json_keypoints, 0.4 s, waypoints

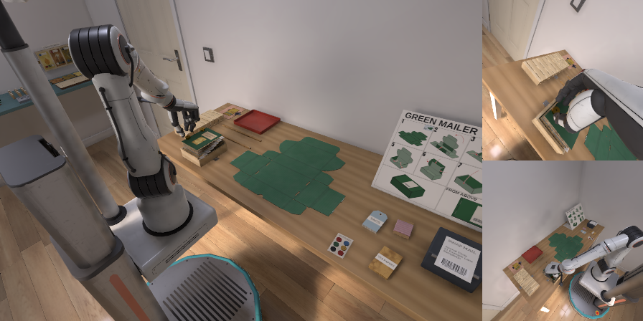R 404 320 138, 0 0 -100, 95 31 0, 29, tips 22 43 176, 35 93 179, 9 95 178, -14 57 90, -30 56 83. Base. Camera -175 -634 749, 55 58 -60, 67 -74 -10
{"arm": {"points": [404.2, 320.2, 258.4, 380.7, 312.7, 138.4, 427.7, 328.1, 138.4], "thumb": [21.5, 43.0, 175.7], "index": [35.3, 92.9, 178.5], "middle": [8.7, 94.5, 178.2], "ring": [-13.7, 56.6, 90.0], "little": [-30.1, 55.7, 82.9]}, "base": [0.0, 0.0, 0.000]}

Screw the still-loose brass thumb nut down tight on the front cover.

{"arm": {"points": [404.0, 320.2, 258.5, 374.4, 310.5, 138.5, 433.6, 330.0, 138.5], "thumb": [21.4, 34.3, 176.4], "index": [34.0, 98.4, 177.4], "middle": [8.6, 98.7, 177.9], "ring": [-13.7, 57.0, 93.5], "little": [-30.1, 55.7, 84.9]}}
